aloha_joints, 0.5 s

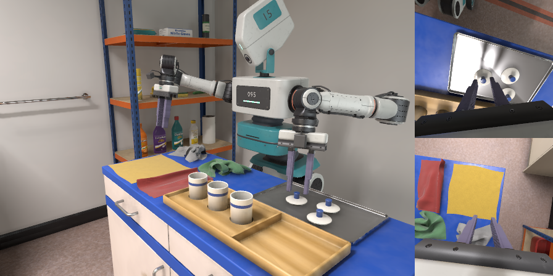R joints 109 40 -88 97 -82 97 -122, 497 -185 156, 17 0 -99, -1 -100 0, 40. L joints 88 85 -79 112 -94 92 -129, 412 447 49, 16 7 -98, -41 91 0, 36. Torso joints 216. Base. Camera 1114 934 404, -59 -77 -24, -79 61 -1
[1.542, 1.477, -1.381, 1.951, -1.648, 1.609, -2.255, 0.28, 1.909, 0.698, -1.530, 1.688, -1.425, 1.700, -2.129, 0.31, 0.216, 0.000, 0.000, 0.000]

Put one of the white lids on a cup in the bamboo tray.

[1.509, 1.473, -1.399, 1.944, -1.671, 1.569, -2.260, 0.28, 1.909, 0.698, -1.530, 1.688, -1.425, 1.700, -2.128, 0.31, 0.216, 0.000, 0.000, 0.000]
